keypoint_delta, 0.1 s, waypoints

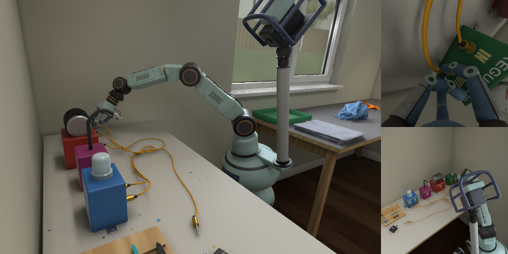R -465 390 1101, -52 81 -28, -71 -59 -39, 16, tips 0 29 102, 8 -4 140, -11 -3 140. Base. Camera 1243, 1 32 95, 100 -4 0

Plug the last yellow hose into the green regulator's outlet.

R503501501498497499504503502t500500501i483499490m519499489 B500500500
